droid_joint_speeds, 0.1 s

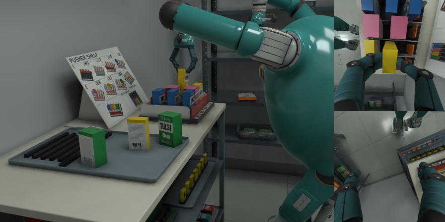R joints 113 83 -52 131 125 -103 -9, 310 -206 247, 0 -1 -100, 0 100 -1, 126, tips 0 -75 146, 12 74 147, -12 74 147. L joints 121 50 -82 90 -72 99 85, 491 106 178, -5 13 -99, 94 34 0, 25, tips 0 22 145, 12 -20 146, -12 -20 146. Torso joints 438. Base. Camera -387 1252 400, 63 -73 -27, -77 -64 -4

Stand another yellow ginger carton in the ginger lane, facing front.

[0.00, 0.00, 0.00, 0.00, 0.00, 0.00, 0.00, 0.00, 0.000, 0.000, 0.000, 0.000, 0.000, 0.000, 0.000, 0.000, 0.000, -0.04, 0.04, -0.01, 0.08, -0.02, -0.04, 0.03, 0.92, 0.000, 0.000, 0.000, 0.000, 0.000, 0.000, 0.000, 0.000, 0.000, 0.000, 0.000, 0.000, 0.00]
